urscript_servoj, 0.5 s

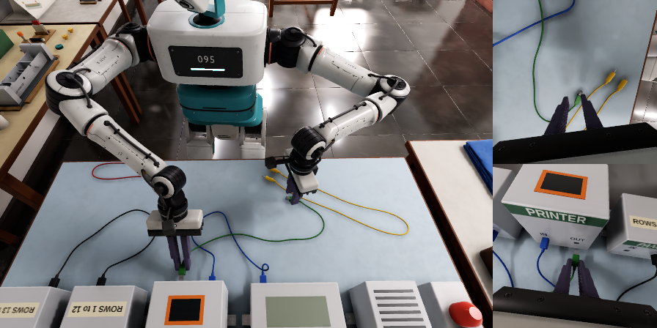R joints 101 9 -120 79 76 -53 74, 629 -32 828, 50 4 -87, 8 -100 0, 16. L joints 76 62 -79 117 83 -92 -17, 404 274 838, 1 0 -100, -94 -33 -1, 30. Torso joints 299. Base. Camera 781 160 1544, -57 -5 -82, -7 100 -1
servoj([1.7662, 0.1657, -2.1012, 1.3712, 1.3258, -0.9177, 1.3000]) # right
rq_move(223) # right
servoj([1.3267, 1.0752, -1.3707, 2.0345, 1.4548, -1.6073, -0.2916]) # left
rq_move(195) # left
set_torso([0.299])
set_base([0.000, 0.000, 0.0000])

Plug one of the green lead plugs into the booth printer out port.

servoj([1.7360, 0.1322, -2.0780, 1.2619, 1.3643, -0.9180, 1.2155]) # right
rq_move(255) # right
set_base([0.000, 0.000, 0.0002])
